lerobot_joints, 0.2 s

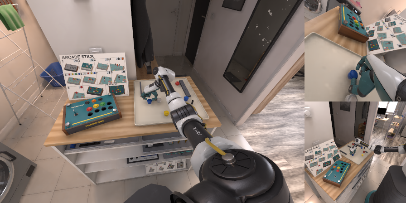R joints 47 32 54 55 -85 -61, 574 -434 28, -1 0 -100, 71 71 0, 16, tips 17 25 106, 17 69 107, 6 44 74, -10 40 66, -22 39 59. Torso joints 364. Base. Head -38 42. Camera 71 -57 611, 57 -45 -69, -61 -79 1
{"j1.pos": 46.8, "j2.pos": 31.9, "j3.pos": 53.8, "j4.pos": 55.0, "j5.pos": -85.4, "j6.pos": -61.4, "grip.pos": 17, "thumb_x.pos": 17.0, "thumb_y.pos": 25.0, "thumb_z.pos": 106.4, "index_x.pos": 17.2, "index_y.pos": 68.9, "index_z.pos": 107.4, "middle_x.pos": 6.1, "middle_y.pos": 43.5, "middle_z.pos": 73.9, "ring_x.pos": -9.5, "ring_y.pos": 40.3, "ring_z.pos": 66.3, "little_x.pos": -21.7, "little_y.pos": 39.5, "little_z.pos": 59.5, "t1.pos": 364.3, "forward.pos": 0.0, "left.pos": 0.0, "turn_left.pos": 0.0, "pan.pos": -37.9, "tilt.pos": 42.0}

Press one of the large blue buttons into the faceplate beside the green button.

{"j1.pos": 46.9, "j2.pos": 31.7, "j3.pos": 52.7, "j4.pos": 54.8, "j5.pos": -84.9, "j6.pos": -62.1, "grip.pos": 17, "thumb_x.pos": 17.0, "thumb_y.pos": 24.9, "thumb_z.pos": 106.4, "index_x.pos": 16.4, "index_y.pos": 69.2, "index_z.pos": 107.8, "middle_x.pos": 6.1, "middle_y.pos": 43.5, "middle_z.pos": 73.6, "ring_x.pos": -9.5, "ring_y.pos": 40.3, "ring_z.pos": 66.4, "little_x.pos": -21.5, "little_y.pos": 39.5, "little_z.pos": 59.6, "t1.pos": 364.3, "forward.pos": -0.1, "left.pos": -0.1, "turn_left.pos": 0.0, "pan.pos": -37.9, "tilt.pos": 42.0}
